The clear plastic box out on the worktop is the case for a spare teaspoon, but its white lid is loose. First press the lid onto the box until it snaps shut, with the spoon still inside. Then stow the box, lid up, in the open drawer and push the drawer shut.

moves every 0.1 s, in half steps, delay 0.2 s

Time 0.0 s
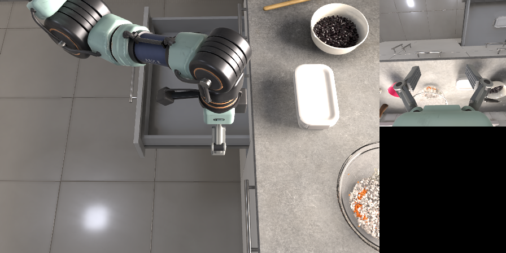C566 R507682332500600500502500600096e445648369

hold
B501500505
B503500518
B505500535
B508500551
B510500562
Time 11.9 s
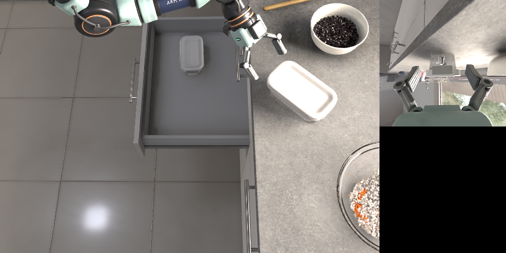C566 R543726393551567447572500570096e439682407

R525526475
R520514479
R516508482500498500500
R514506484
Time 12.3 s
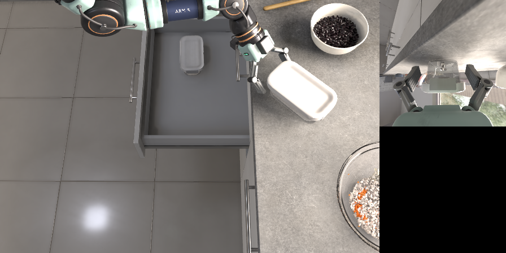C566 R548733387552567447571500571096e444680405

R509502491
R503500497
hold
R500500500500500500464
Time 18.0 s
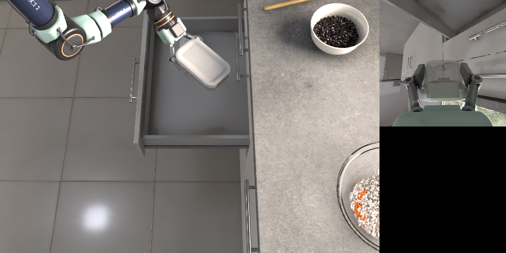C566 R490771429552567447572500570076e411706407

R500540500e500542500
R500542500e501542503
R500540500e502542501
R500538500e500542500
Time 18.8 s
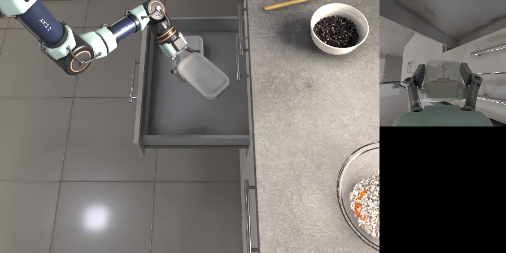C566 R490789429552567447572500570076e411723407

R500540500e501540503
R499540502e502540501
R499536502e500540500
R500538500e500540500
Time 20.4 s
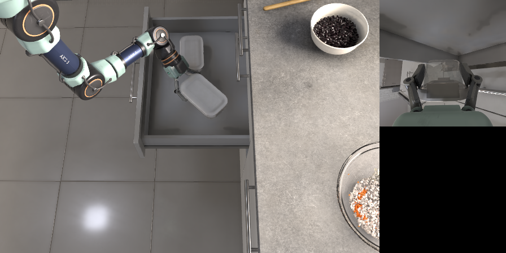C566 R490820429552567447572500570076e411758406

hold
R500514500
R502530501
R502554501
R500572500500502500500
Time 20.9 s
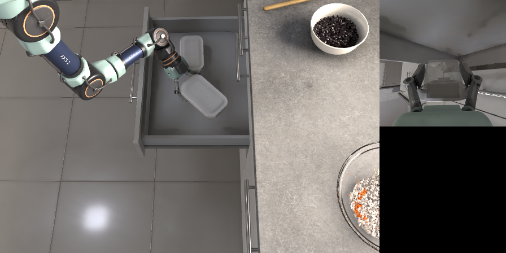C566 R490823429552567447572500570076e411758407

R499580502
R501574503
R499554502
R498536499
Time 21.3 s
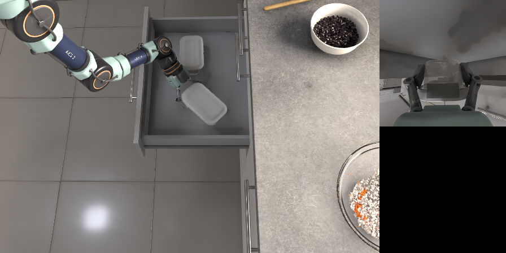C566 R490838429551566446572500569076e416757413

R498528499500500500500
R500524500
R501520503
R499516502
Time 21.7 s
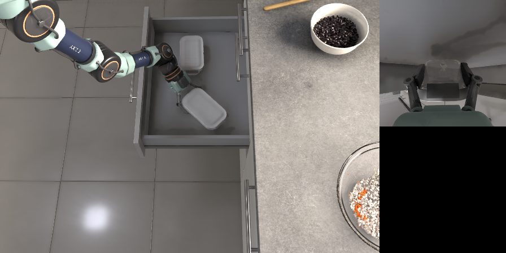C566 R490846429551567446572500569076e423754419

R500510500
hold
R498504499
hold
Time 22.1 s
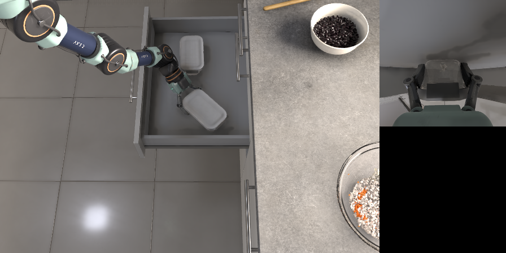C566 R491849429552566446572500569076e427752424

R498506499502500501519
hold
hold
hold
hold
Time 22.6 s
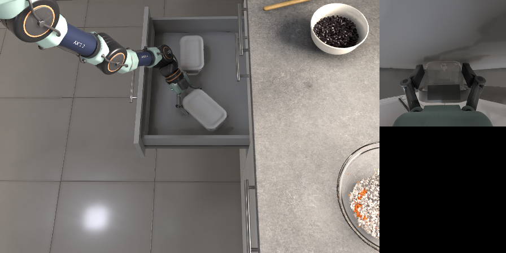C566 R490849429551567446572500569089e427752424

hold
R497498501
R493488508
R485478514
R478460520503500503500
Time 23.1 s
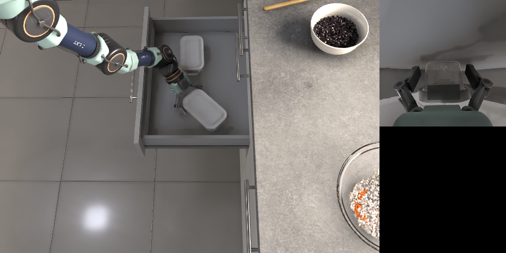C566 R490849429551567446572500569096e427752424

R478440522509500509500
R483424513516500516500
R491414503520496522460
R495408496521490524460
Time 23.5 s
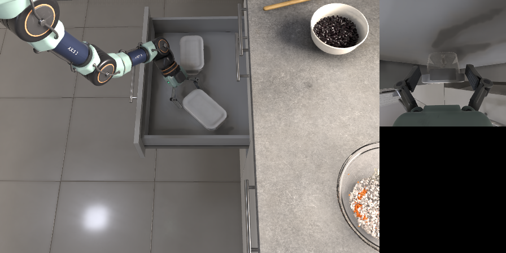C566 R486841433549570449572500569096e417756415

R490404492520486523460
R473410485516482520460
R454422478515480518460
R431452473510484514460
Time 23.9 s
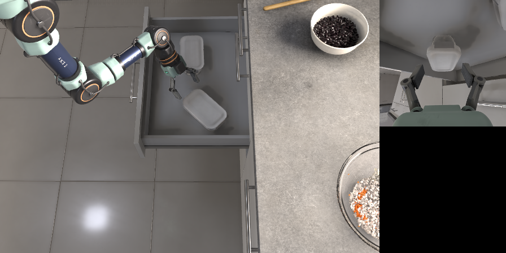C566 R484821434539585464567501574076e407759402

R413480469507488511460
R404496466505492510467
R400500464503492509500
R401502467504492508500
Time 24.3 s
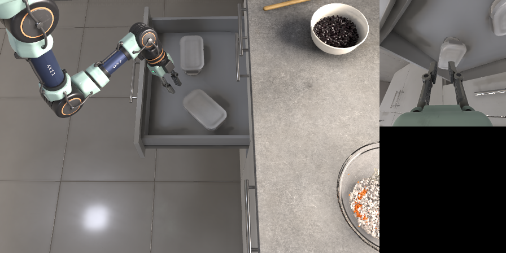C566 R471810428533591477557500582019e395758391

R399502466504492508500
R400502464504494508500
R404506466504494508500
R407518469506492508500
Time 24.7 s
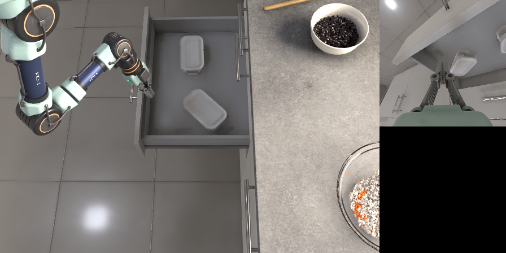C566 R449809421530594481552500585000e382753374

R417536472504492508500
R448560485502492507500
R480576497503492505500
R496564507
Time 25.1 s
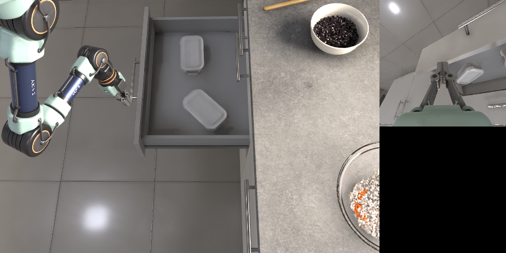C566 R430813415526595486548500588000e383744355

R501544504501498503500
R501520503
hold
hold
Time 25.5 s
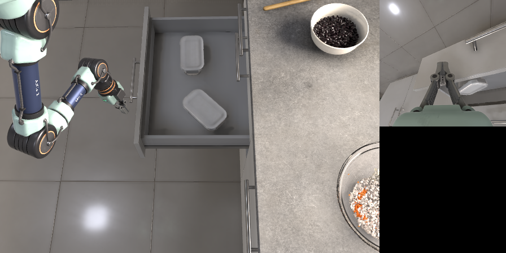C566 R428826415525596487544500590000e385746356

hold
R515500499499498497500
R530502499499496497500
R542502501499496496500
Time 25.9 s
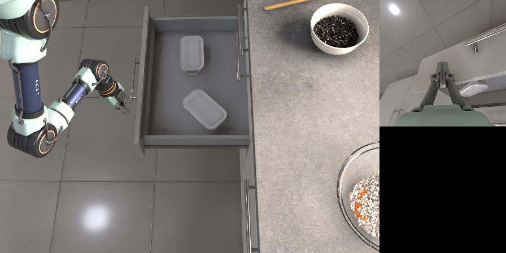C566 R428827415524596488544500590000e385746356

R549500499497494495500
R560500497498492493500
R577500496499490491500
R592500497497488489500
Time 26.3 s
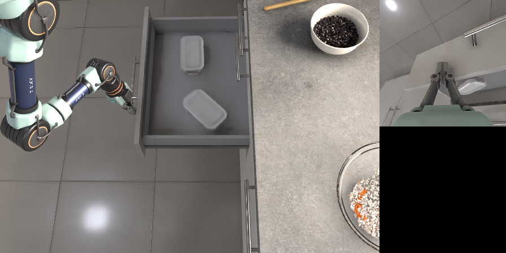C566 R435827415527596487541501591000e378747363

R598500497496484488500
R602500496496484488500
R605500495497484489500
R605500495498484487500
